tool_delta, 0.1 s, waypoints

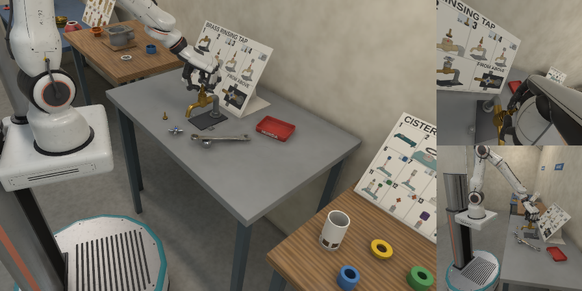R -33 589 1067, 4 100 0, 99 -4 10, 6, tips 24 44 155, 26 79 157, 9 64 89, -14 61 79, -31 59 72. Base. Camera 1570, 2 62 78, 100 -4 0

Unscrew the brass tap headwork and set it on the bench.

R499500500499501484502t499498500i500501500m500500501r500499500l501499501 B500500500
